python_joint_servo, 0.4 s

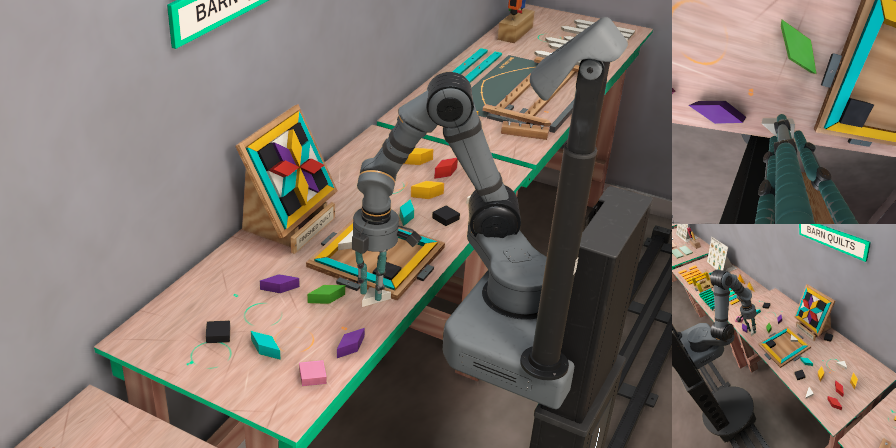R joints 43 -70 16 136 -8 32 -38, 400 10 82, 0 0 -100, 83 -56 0, 31. Torso joints 763. Base. Camera -412 1478 1377, 44 -71 -55, -85 -53 0
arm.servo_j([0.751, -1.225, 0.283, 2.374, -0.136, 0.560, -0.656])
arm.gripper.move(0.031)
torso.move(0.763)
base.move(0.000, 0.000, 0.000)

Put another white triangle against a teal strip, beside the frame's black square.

arm.servo_j([0.785, -1.095, 0.313, 2.282, -0.160, 0.631, -0.566])
arm.gripper.move(0.025)
